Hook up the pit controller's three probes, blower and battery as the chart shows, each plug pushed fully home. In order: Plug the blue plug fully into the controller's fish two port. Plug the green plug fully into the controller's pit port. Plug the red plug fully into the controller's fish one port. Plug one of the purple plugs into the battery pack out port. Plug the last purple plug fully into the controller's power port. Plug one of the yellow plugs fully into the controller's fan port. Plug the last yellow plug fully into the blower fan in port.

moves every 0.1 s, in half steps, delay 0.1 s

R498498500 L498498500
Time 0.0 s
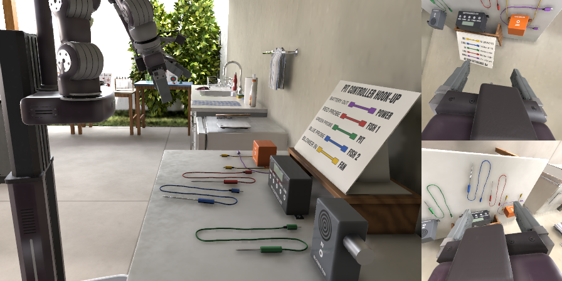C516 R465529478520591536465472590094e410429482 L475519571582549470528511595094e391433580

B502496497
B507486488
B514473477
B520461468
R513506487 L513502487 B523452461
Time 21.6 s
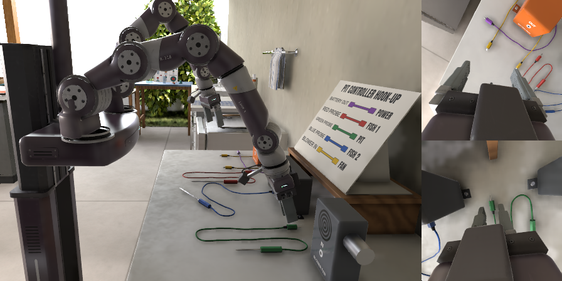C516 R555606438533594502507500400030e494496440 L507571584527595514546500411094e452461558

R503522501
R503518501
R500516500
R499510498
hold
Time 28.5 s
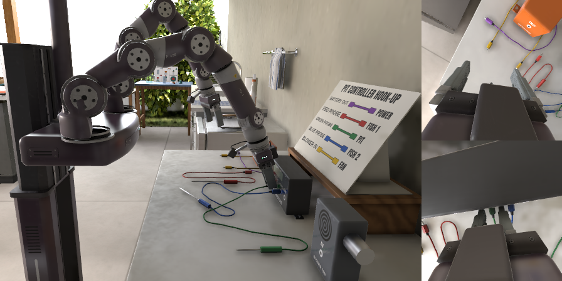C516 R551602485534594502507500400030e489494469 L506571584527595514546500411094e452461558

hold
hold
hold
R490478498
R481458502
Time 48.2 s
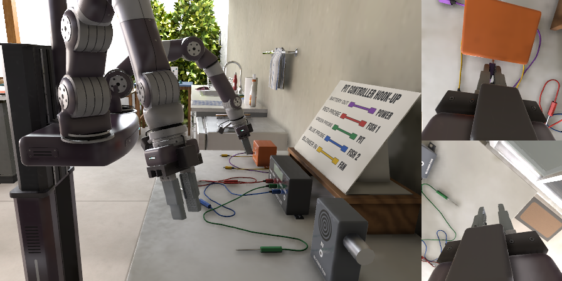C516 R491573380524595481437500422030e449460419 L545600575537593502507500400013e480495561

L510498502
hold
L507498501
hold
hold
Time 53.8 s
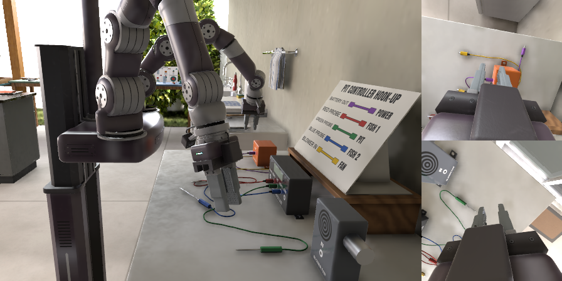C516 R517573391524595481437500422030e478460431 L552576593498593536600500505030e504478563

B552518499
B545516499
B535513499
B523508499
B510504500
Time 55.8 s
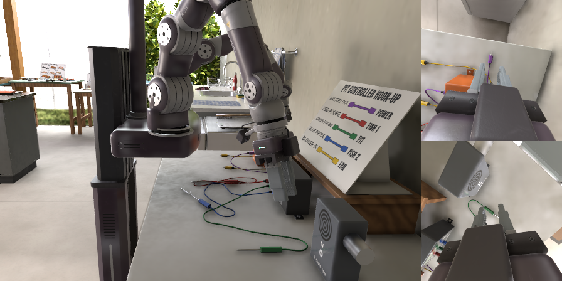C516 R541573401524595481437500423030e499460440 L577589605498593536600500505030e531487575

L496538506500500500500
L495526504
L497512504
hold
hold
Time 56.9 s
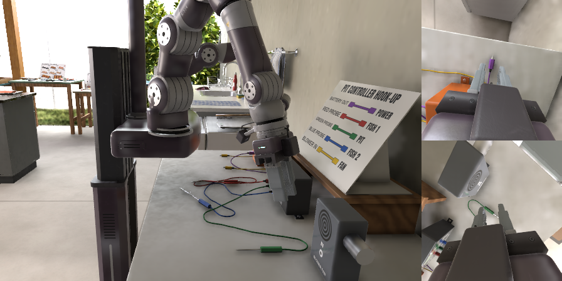C516 R541573401524595481437500423030e499460440 L577603607498593536600500506030e534496577

L498528505
L498522505499502498500
L497520504
L497516504
L499510503
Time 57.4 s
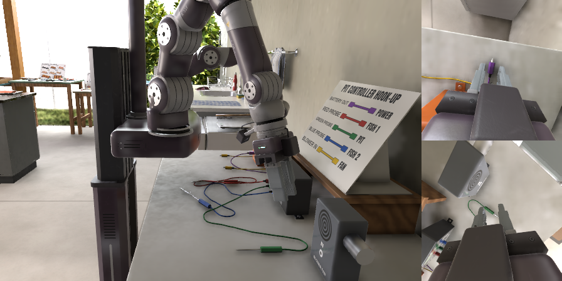C516 R541573401524595481437500423030e499460440 L577609608498593536600500505030e536501578

hold
hold
L498496501500500500470
hold
hold
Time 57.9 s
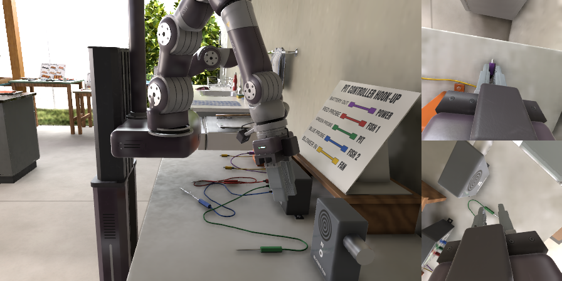C516 R541573401524595481437500423030e499460440 L577610608498593536600500505013e536501578

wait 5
L498480501
L496458502
L494436496502506499500
L490420489504514500500
L483414473507532501500
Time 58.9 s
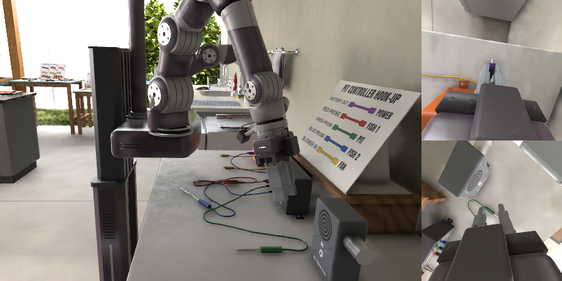C516 R541573401524595480437500423030e499460440 L576599608501593537600499501013e531491576

L478418453509548500500
L481430432507556501500
L488444417504554500500
L495466405498544501500
L502488397492532506500
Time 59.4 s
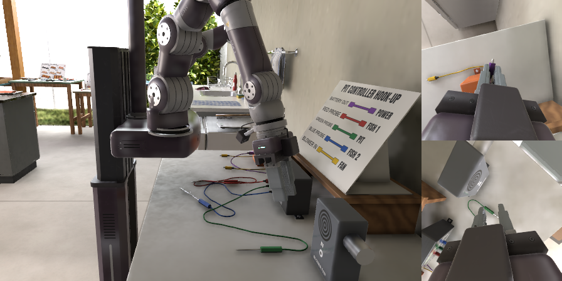C516 R541573401524595481437500423030e499460440 L573581591519590539591499458013e519474564

L499502394488530508500
L483508398488536508500
L455508415490550507500
L430508431492562506500
L419510436495564503500
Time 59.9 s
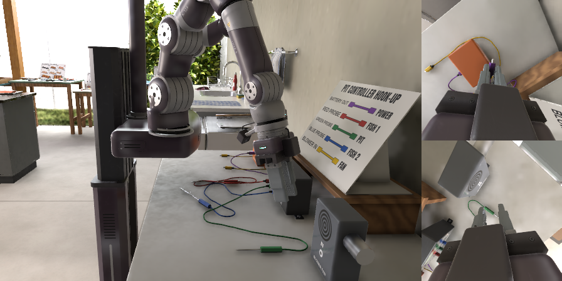C516 R541573401524595481437500423030e499460440 L568582565524594524569501428013e513470556

L419514432496562502500
L429518421497554504500
L441520413499544503500
L452522408498534501500
L462522410497526499500e482518458
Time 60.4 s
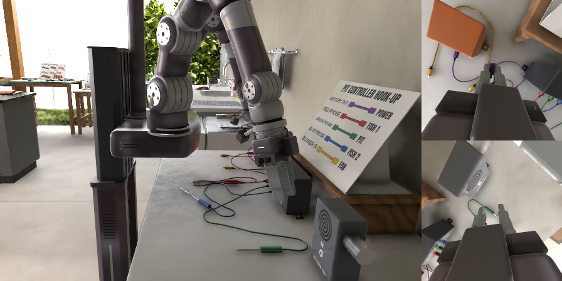C516 R541573401524595481437500423030e499460440 L550586543532594510527501404013e501471548

L470520417497520499500
L474518426499518498500
L480514439499514498500
L483512450498512501500
L487508464498510501500
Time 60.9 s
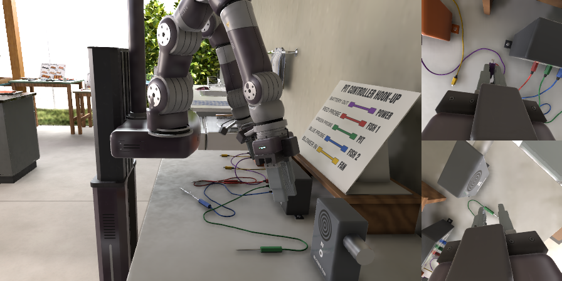C516 R541573401524595481437500423030e499460440 L544591523534594504511501401013e498475538

L491504476
L494502487
L496500497499502498500
hold
hold
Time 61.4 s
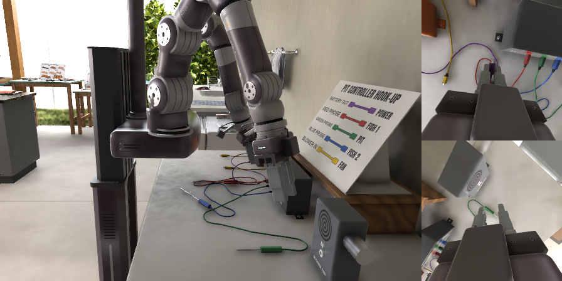C516 R541573401524595481437500423030e499460440 L543592518535594502507500400013e497476537

hold
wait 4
L499500503
L500500504
hold
hold
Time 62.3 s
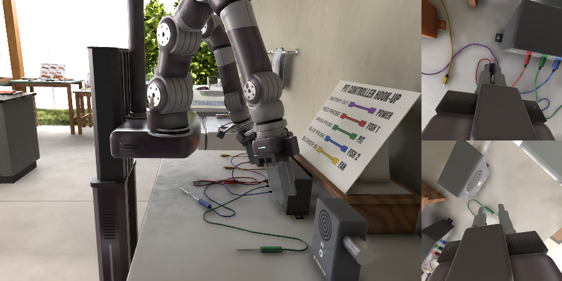C516 R541573401524595481437500423030e499460440 L543592518535594502507500400013e497476537

hold
L501506488
L507514477501500502500
L510522469499500503500
L512524464
L512522464
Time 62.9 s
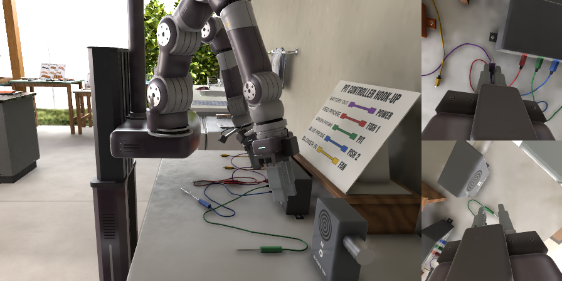C516 R541573400524595481437500423030e499460440 L545596511534594503507500400013e501481531

L510518469
L509512478
L509508487
L511504495
L512500501
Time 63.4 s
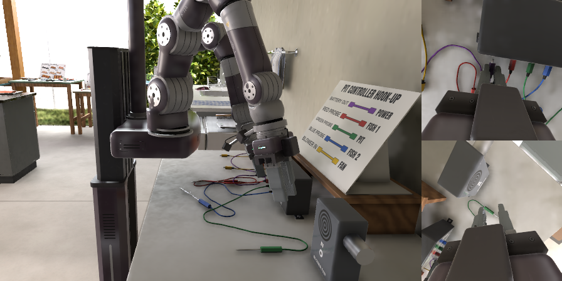C516 R541573401524595481437500423030e499460440 L548600506534594502507500400013e504485527

L512498501500500500500
L510498502
L512498501
L513498505
hold
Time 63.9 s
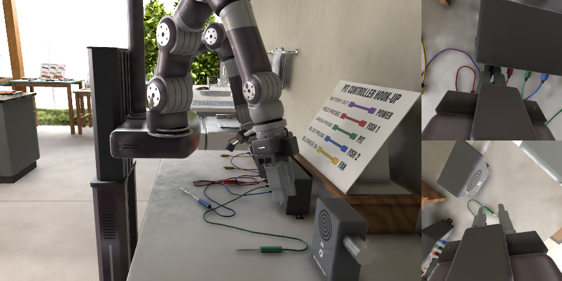C516 R541573400524595481437500423030e499460440 L551600506533594502506500400013e507485526

hold
L508498503
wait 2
L512498503
L517498503
L521498503
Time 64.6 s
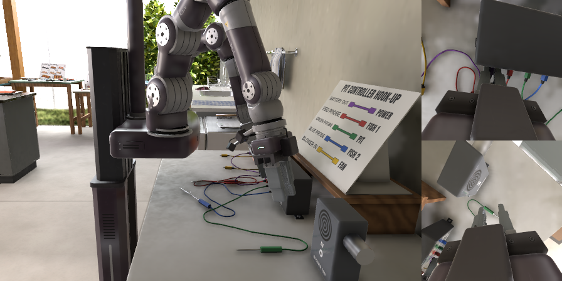C516 R540573401524595481437500423030e499460440 L551600506532595502506500400013e508485526

L521498503
L517498503
hold
L511498504
L505498502
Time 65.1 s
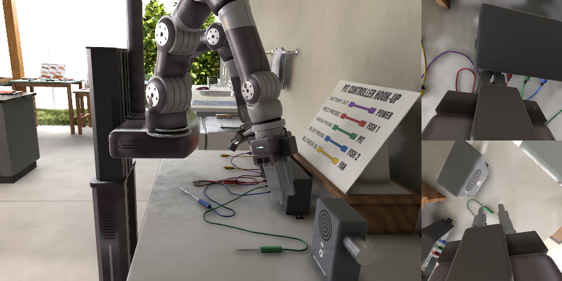C516 R540573400524595481437500423030e499460440 L552600506532595502506500400013e508485526

L501496502
L496496502
hold
L496496502500500500517
hold
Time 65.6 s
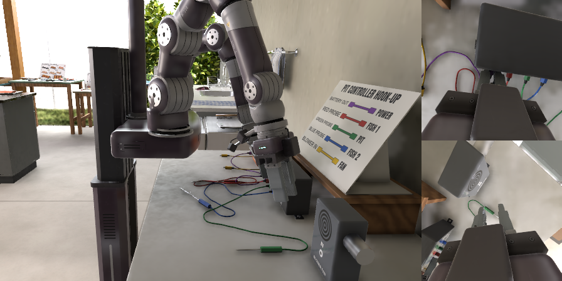C516 R541573401524595481437500423030e499460440 L552600506533594502507500400020e507485526

hold
hold
hold
hold
L490480502
L482460504500498500500
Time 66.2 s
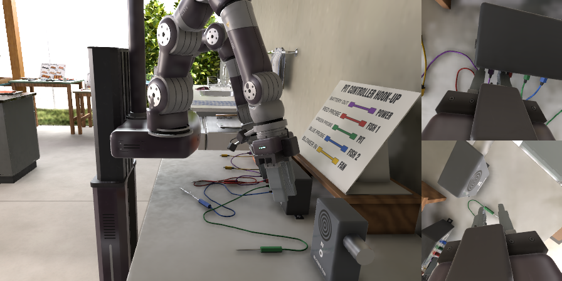C516 R541573401524595481437500423030e499460440 L551598506533594502507500400030e506484527

L474444515500486500500
L468438531500472500500
L468454550500456500500e474460521
L474478567501440502500e489478519
L479494576501432502500e499492516
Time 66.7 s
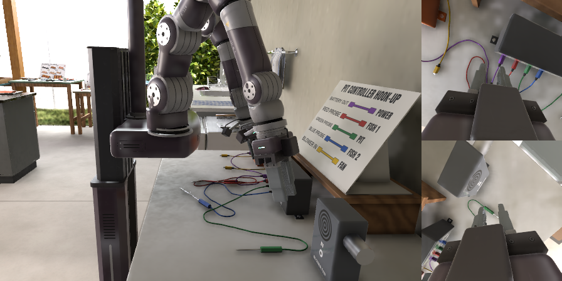C516 R541573401524595481437500423030e499460440 L544587515531594511537499407030e500473532

L481500577503430501500e506496517
L480502576503430501500
L478502575501430502500
L478502575501430502500
L478504575500430500500
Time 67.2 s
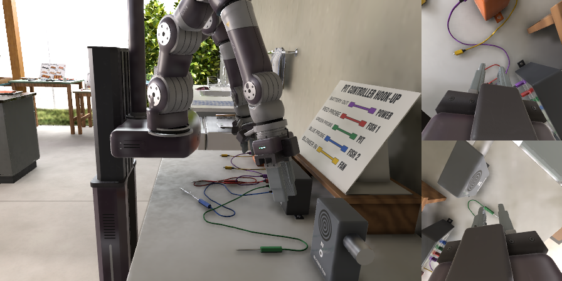C516 R541573401524595481437500423030e499460440 L539587535516595527586500449030e502472538

L479506572502432499500
L478506570503432501500
L478506570500432500500
L478506570500432500500
L479508567500432500500
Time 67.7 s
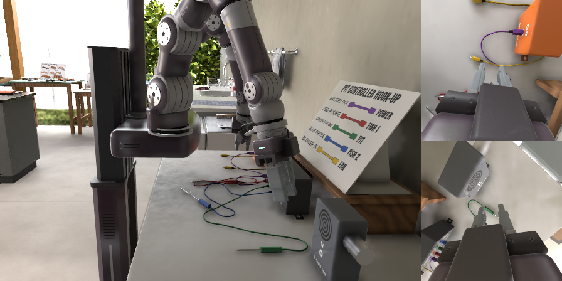C516 R541573401524595481437500423030e499460440 L533589554497595530599500510030e506473547

L479508567500432500500
L481508567502432499500
L481510567502432499500
L480512565502432499500
L480512565502432499500
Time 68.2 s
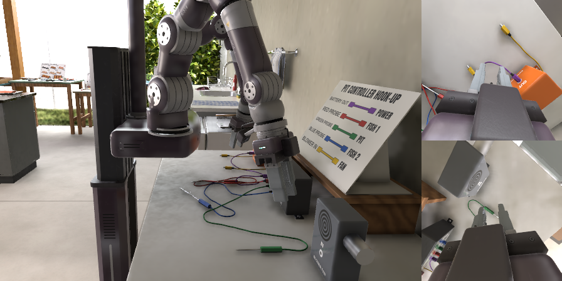C516 R541573401524595481437500423030e499460440 L528592572480595522573500568030e510475560

L481512562500434500500
L484512560500436500500
L486512555502442499500
L487512548502448499500
L487510539502458499500
